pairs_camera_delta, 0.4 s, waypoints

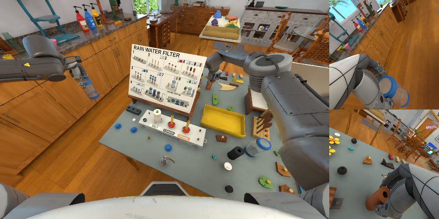R 361 -218 863, 0 64 77, 77 -49 40, 36, tips 14 23 135, 25 76 136, 7 76 136, -11 44 71. L -440 -152 606, 0 64 77, 34 72 -60, 51, tips 13 -16 134, 26 -84 136, 7 -83 135, -11 -47 60. Base. Head 0 50. Camera 594, 0 -64 -77

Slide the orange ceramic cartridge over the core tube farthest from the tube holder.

R: position x=-1 y=-2 z=-7 rotation rx=-0.1 ry=+0.0 rz=+0.2 grip=-17 thumb thumb_x=+1 thumb_y=+16 thumb_z=-3 index index_x=-1 index_y=-6 index_z=-1 middle middle_x=+0 middle_y=-5 middle_z=-2 ring ring_x=+0 ring_y=+0 ring_z=-4 | L: position x=+0 y=+0 z=-1 rotation rx=+0.3 ry=-0.3 rz=+0.3 grip=-14 thumb thumb_x=+1 thumb_y=-16 thumb_z=-2 index index_x=+0 index_y=+9 index_z=-1 middle middle_x=+0 middle_y=+7 middle_z=-1 ring ring_x=+0 ring_y=+1 ring_z=+0 | base forward=+0 left=+0 turn_left=+0.0
